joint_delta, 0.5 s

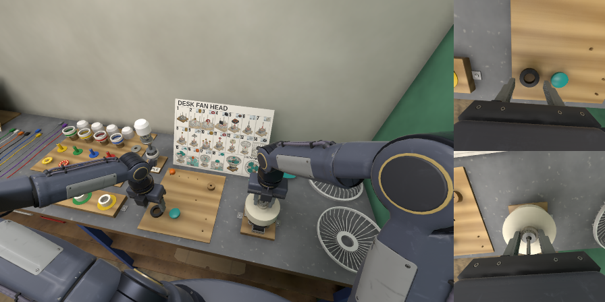R joints -39 36 -14 104 -13 50 37, 411 -35 122, 0 0 -100, -2 -100 0, 37. L joints 76 42 70 118 -70 65 30, 359 349 53, 0 0 -100, -1 -100 0, 60. Torso joints 516. Base. Camera 52 18 712, 69 14 -71, 19 -98 0

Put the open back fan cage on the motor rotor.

R494485501493501524501511 B500500500
